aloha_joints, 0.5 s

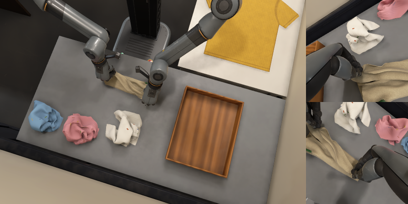R joints 61 29 -90 91 53 -60 87, 492 45 99, -44 12 -89, 90 2 -44, 0, tips 15 41 124, 24 48 124, 6 52 126, -13 48 121. L joints 47 62 -92 94 27 -31 93, 557 237 65, -13 -17 -98, -98 -10 15, 0, tips 15 -43 124, 24 -49 124, 6 -52 125, -13 -48 121. Torso joints 821. Base. Camera 787 349 1165, -19 -6 -98, -30 95 0
[0.828, 1.081, -1.607, 1.633, 0.468, -0.548, 1.618, 0.00, 0.015, -0.043, 0.124, 0.024, -0.049, 0.124, 0.006, -0.052, 0.125, -0.013, -0.048, 0.121, 1.057, 0.505, -1.570, 1.583, 0.926, -1.048, 1.516, 0.00, 0.015, 0.041, 0.124, 0.024, 0.048, 0.124, 0.006, 0.052, 0.126, -0.013, 0.048, 0.121, 0.821, 0.000, 0.000, 0.000]

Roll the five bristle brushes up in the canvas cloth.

[1.039, 1.137, -1.743, 1.709, 1.004, -0.613, 1.283, 0.00, 0.021, -0.072, 0.109, 0.023, -0.032, 0.117, 0.006, -0.043, 0.121, -0.013, -0.048, 0.121, 1.038, 0.541, -1.584, 1.619, 0.816, -1.018, 1.565, 0.00, 0.020, 0.071, 0.111, 0.023, 0.032, 0.116, 0.006, 0.042, 0.121, -0.012, 0.048, 0.121, 0.820, 0.000, 0.000, 0.000]
